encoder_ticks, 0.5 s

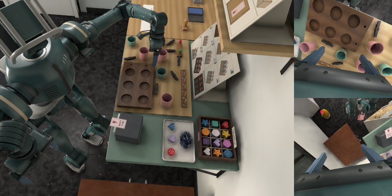R joints -8 131 34 99 -45 101 -151, 356 -322 317, 0 0 -100, 0 100 0, 110. L joints 89 78 -66 105 -75 107 -115, 385 381 159, 0 -18 -98, -56 81 -14, 110. Torso joints 370. Base. Camera 719 -362 1031, -23 49 -84, 88 48 4
1959,3544,2430,3178,1538,3196,334,110,3057,2940,1293,3243,1197,3263,739,110,370,0,0,2048

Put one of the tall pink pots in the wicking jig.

1959,3544,2430,3179,1537,3195,334,110,3029,3120,1321,3324,1156,3295,757,110,370,0,0,2048
